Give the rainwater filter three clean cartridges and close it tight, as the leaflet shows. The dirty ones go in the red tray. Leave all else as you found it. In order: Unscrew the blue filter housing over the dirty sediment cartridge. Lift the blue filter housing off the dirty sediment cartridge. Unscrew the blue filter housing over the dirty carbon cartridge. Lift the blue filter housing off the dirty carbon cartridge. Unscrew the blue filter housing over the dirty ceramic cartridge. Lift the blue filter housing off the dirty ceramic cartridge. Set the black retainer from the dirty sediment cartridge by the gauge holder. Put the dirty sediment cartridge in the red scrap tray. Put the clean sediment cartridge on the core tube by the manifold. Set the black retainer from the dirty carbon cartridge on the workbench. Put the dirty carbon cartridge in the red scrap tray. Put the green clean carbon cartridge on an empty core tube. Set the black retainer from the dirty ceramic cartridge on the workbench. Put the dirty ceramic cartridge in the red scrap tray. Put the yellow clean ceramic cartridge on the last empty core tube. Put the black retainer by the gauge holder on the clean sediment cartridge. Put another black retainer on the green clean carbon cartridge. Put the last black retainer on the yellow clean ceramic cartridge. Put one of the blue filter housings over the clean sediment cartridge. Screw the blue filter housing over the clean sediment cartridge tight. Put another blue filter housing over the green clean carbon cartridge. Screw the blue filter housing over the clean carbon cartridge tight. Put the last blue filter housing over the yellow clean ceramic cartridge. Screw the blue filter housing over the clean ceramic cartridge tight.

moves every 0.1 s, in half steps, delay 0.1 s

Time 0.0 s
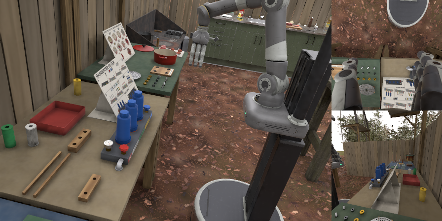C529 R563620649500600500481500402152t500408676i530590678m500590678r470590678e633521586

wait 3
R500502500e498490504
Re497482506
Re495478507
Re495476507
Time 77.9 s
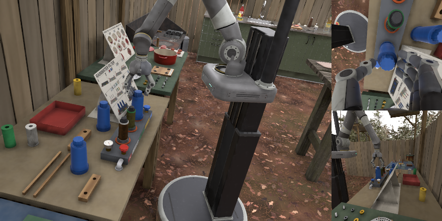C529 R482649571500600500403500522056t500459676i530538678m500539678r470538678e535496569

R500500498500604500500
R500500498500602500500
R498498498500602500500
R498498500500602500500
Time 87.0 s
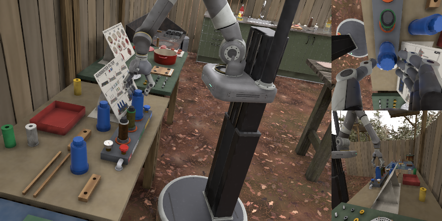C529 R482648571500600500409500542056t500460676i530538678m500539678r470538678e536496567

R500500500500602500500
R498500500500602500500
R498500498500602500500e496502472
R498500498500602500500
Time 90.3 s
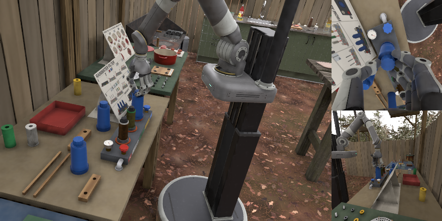C529 R481648571500600500594500467036t500473676i530521677m500532679r470518677e532501536

R502498498500396500500
R502498498500394500500
R504498498500396500500e506486550
R504498500500396500500
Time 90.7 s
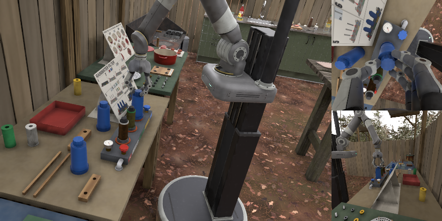C529 R481648570500600501593500537036t500473676i530521677m500532679r470518677e533498546

R504498500500396500500
R504498500500396500500
R504498502498396500500
R504498502498396500500
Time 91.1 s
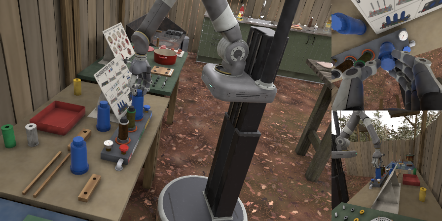C529 R482648570500600500529500596036t500473676i530521677m500532679r470518677e534496554

R502498502500396500500
R502498504500396500500
R502498504500396500500
R500498504500398500500
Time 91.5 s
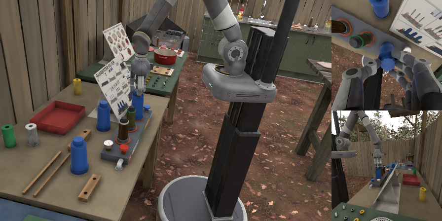C529 R482648570500600500459500591036t500473676i530521677m500532679r470518677e535495562

R501498506500398500500
R500498504500396500500
R498498504500396500500
R498498504500398498500
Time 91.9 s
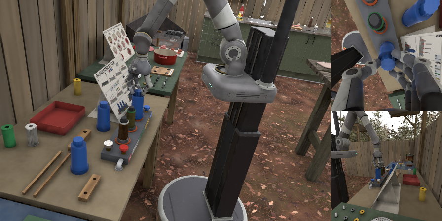C529 R483648570500600501403499524036t500473676i530521677m500532679r470518677e537495569

R498498502500398498500e506504544
R496498502500396500500
R496496502498396500500
R496496500500396500500
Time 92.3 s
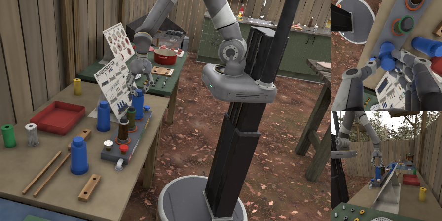C529 R483648571500600500411500455036t500473676i530521677m500532679r470518677e538496578

R496498500500398500500
R496496500500398500500
R496496498500396500500
R496496498500396500500
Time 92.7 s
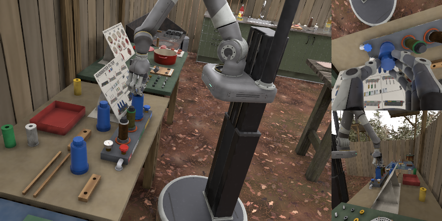C529 R482647572500600500470500405036t500473676i530521677m500532679r470518677e539498586

R498496498500396500500
R498496496500398500500
R498496496502398500500
R500496496502396500500
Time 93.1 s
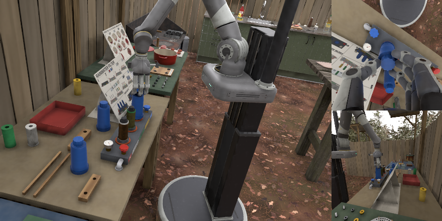C529 R481647572500600500548500412036t500473676i530521677m500532679r470518677e539501593

R500496496500404500500
R500498498500442500500i500499500m500489498
R500498500500480500500
R500486500
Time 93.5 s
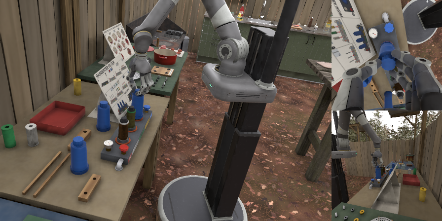C529 R481647571500600500588500453036t500474676i530520677m500533679r470518677e540502597

R502478500t500508498m500487497r500499500
R502484500
R500494500
hold
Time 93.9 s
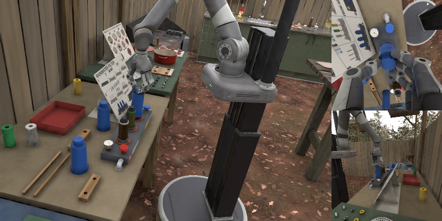C529 R481644571499600500588501453036t500474676i530520677m500534679r470517677e542501597

hold
R502472500500510500500
R502442500500520500500
R500422500500524500500
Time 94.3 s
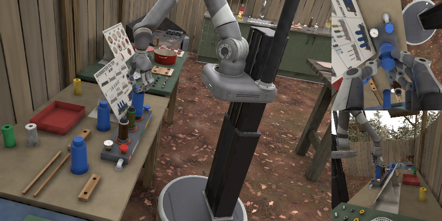C529 R481639571499600500585501448036t500474676i530520677m500534679r470517677e547497594

R500414500500528498500
R500408500500530498500
R500408502500530500500e555466465
R501408516498528500500
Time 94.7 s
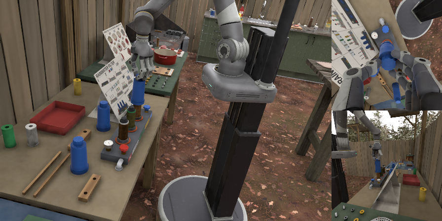C529 R481620571499600501572501431036t500474676i530520677m500534679r470517677e559488586

R503416538498524498500
R506454566498520498500
R507500586498518498500
R506540590498518498500
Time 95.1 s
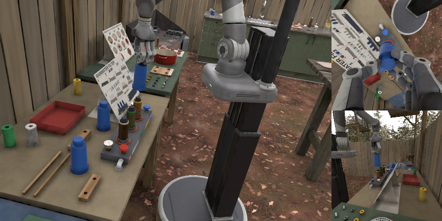C529 R483607581499600499558500419036t500474676i530520677m500534679r470517677e567486584

R505562584500518500500
R507570578500518500500
R509570576500518500500
R509570576500518500500
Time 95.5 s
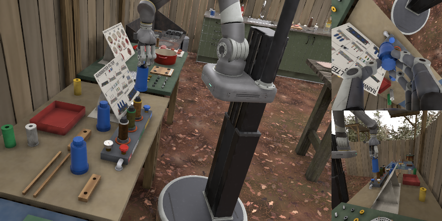C529 R484622602500600498545498411036t500474676i530520677m500534679r470517677e562492597

R507570576500518500500
R507570576500518500500
R508570574500518500500
R506574568500518502500
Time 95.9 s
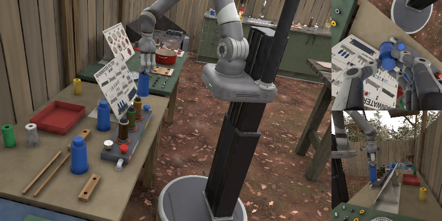C529 R486636617501600497533497406036t500474676i530520677m500534679r470517677e556501610

R505578558500518502500t500507498i500499499m500486496
R503570538502514500500
R502556518502508500500
R500530504
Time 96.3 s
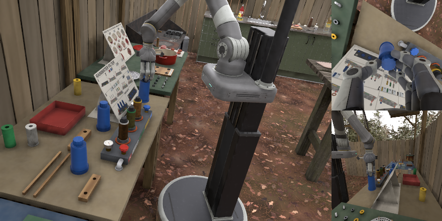C529 R487653628501600496522496402036t500474676i530519676m500533679r470517677e550510618

hold
hold
hold
hold
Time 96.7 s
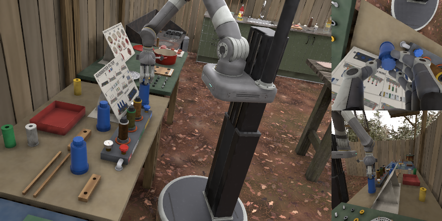C529 R487655628500600497521497402036t500474676i530519676m500533679r470517677e550511618

R502514496504500502500
R501526492508500501500e482508496
R501526494e484512499
R500518498
